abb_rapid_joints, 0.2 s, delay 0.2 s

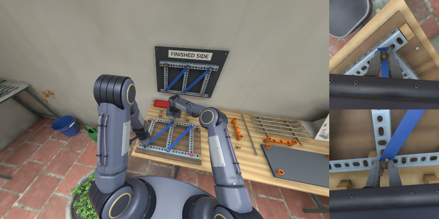R joints -16 81 18 46 -40 68 -139, 601 58 872, 0 0 -100, -1 100 0, 14. L joints -23 42 -33 125 5 16 127, 359 216 872, 0 0 -100, 71 71 0, 14. Torso joints 580. Base. Camera 52 17 1594, 67 14 -73, 20 -98 0
T_ROB_R: MoveAbsJ [-16.4,80.7,18.3,46.0,-40.4,67.7,-139.4], vmax, fine, tool0;
T_ROB_R: g_MoveTo 14.0;
T_ROB_L: MoveAbsJ [-22.9,42.5,-33.0,125.4,5.3,16.0,127.5], vmax, fine, tool0;
T_ROB_L: g_MoveTo 14.0;
Set_torso [580.0];
Set_base [0.0,0.0,0.0];

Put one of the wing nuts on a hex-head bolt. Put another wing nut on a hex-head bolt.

T_ROB_R: MoveAbsJ [-18.6,80.2,12.1,45.9,-33.8,66.2,-100.6], vmax, fine, tool0;
T_ROB_R: g_MoveTo 0.0;
T_ROB_L: MoveAbsJ [-17.5,40.5,-26.5,125.4,-11.6,16.1,101.9], vmax, fine, tool0;
T_ROB_L: g_MoveTo 0.3;
Set_base [0.0,0.1,0.0];
